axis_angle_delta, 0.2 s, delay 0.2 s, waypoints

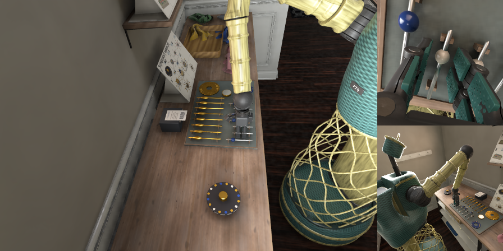R 564 -178 32, 0 -1 -100, -36 -93 1, 32. Camera 869 554 966, -4 -68 -73, -97 20 -13

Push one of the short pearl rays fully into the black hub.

position: 0.0 0.0 0.1; rotation: -0.61 -0.69 0.39 0.5; gripper: 0.0
